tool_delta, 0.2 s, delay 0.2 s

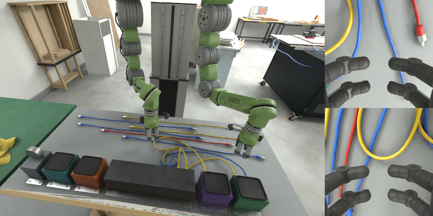R -40 598 531, 1 100 -5, 23 -5 -97, 22, tips 18 -19 130, 18 19 131, -18 19 131, -18 -19 130. L 387 589 442, 1 100 0, 48 -1 88, 22, tips 18 19 131, 18 -19 131, -18 -19 131, -18 20 131. Base. Camera 662, 2 61 79, 100 -3 0

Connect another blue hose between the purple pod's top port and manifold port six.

R480468510506499539501t500500500i500500500m500500500r500500500 L514525499500501459501t500500500i500500500m500500500r500500500 B500500500
